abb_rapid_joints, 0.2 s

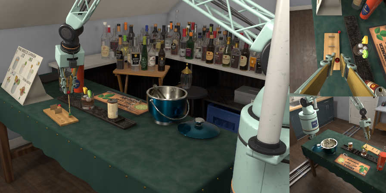R joints -7 58 80 -23 23 44, 1069 82 934, 36 -11 -93, -30 -96 0, 18. Torso joints 236. Base. Camera -292 931 1470, 65 -68 -35, -72 -70 1
MoveAbsJ [-7.4,58.4,79.6,-23.2,23.4,44.4], vmax, fine, tool0;
g_MoveTo 17.9;
Set_torso [236.3];
Set_base [0.0,0.0,0.0];

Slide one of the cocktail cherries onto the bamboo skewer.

MoveAbsJ [-7.4,60.0,79.5,-24.7,21.9,46.1], vmax, fine, tool0;
g_MoveTo 16.3;
Set_base [0.0,0.1,0.0];
